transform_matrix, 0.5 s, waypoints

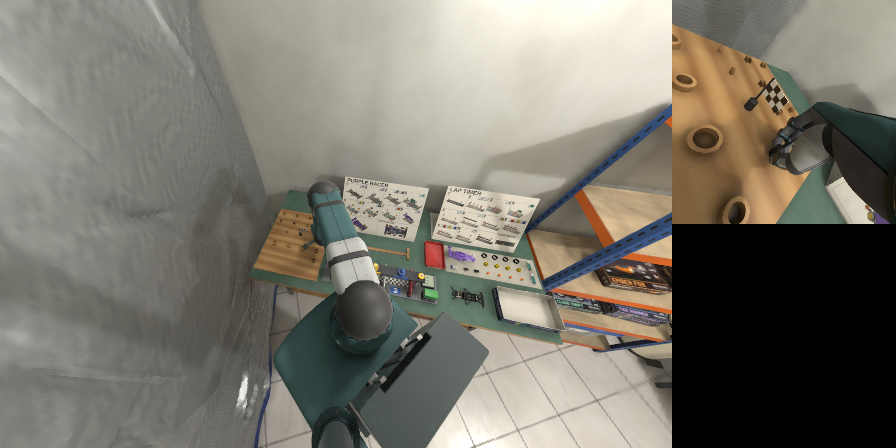R 576 -227 27, 12 -7 -99, 91 -40 14, 8, tips 15 35 124, 24 59 125, 7 57 125. Base. Camera -4 125 1053, 45 -38 -81, -65 -76 0
matrix: 0.406 0.906 0.115 0.576 0.914 -0.400 -0.074 -0.227 -0.021 0.136 -0.991 0.027; gripper: 0.008; thumb: 0.015 0.035 0.124; index: 0.024 0.059 0.125; middle: 0.007 0.057 0.125
base: 0.000 0.000 0.000

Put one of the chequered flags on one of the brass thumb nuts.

matrix: 0.407 0.906 0.116 0.573 0.913 -0.401 -0.076 -0.227 -0.022 0.137 -0.990 0.079; gripper: 0.000; thumb: 0.016 0.048 0.119; index: 0.023 0.053 0.123; middle: 0.006 0.052 0.123
